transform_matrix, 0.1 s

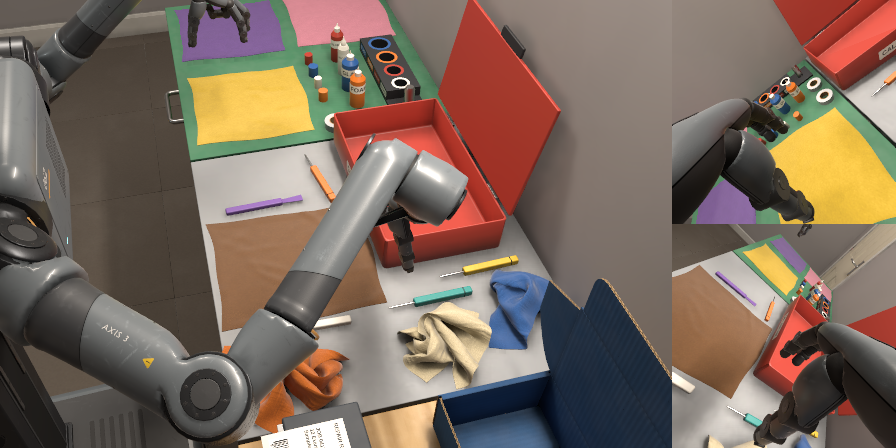R 601 -166 183, 9 0 -100, 7 100 0, 87, tips 17 -5 124, 28 97 125, 6 99 125, -13 40 67. L 433 450 192, 0 0 -100, -100 0 0, 87, tips 17 5 124, 28 -98 125, 6 -99 125, -13 -40 67. Base. Camera 300 -844 971, 20 67 -72, 96 -28 1
right matrix: -0.994 0.069 0.089 0.601 0.069 0.998 -0.005 -0.166 -0.089 0.002 -0.996 0.183; gripper: 0.087; thumb: 0.017 -0.005 0.124; index: 0.028 0.097 0.125; middle: 0.006 0.099 0.125; ring: -0.013 0.040 0.067
left matrix: 0.000 -1.000 -0.001 0.433 -1.000 0.000 0.000 0.450 0.000 0.001 -1.000 0.192; gripper: 0.087; thumb: 0.017 0.005 0.124; index: 0.028 -0.098 0.125; middle: 0.006 -0.099 0.125; ring: -0.013 -0.040 0.067
base: 0.000 0.000 0.000

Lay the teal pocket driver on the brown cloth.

right matrix: -0.994 0.068 0.089 0.609 0.068 0.998 -0.004 -0.166 -0.089 0.002 -0.996 0.175; gripper: 0.067; thumb: 0.017 0.006 0.124; index: 0.027 0.086 0.125; middle: 0.006 0.087 0.125; ring: -0.013 0.041 0.066
left matrix: 0.009 -1.000 -0.001 0.441 -1.000 -0.009 -0.001 0.423 0.001 0.001 -1.000 0.191; gripper: 0.067; thumb: 0.017 -0.006 0.124; index: 0.027 -0.087 0.125; middle: 0.006 -0.087 0.125; ring: -0.013 -0.040 0.068
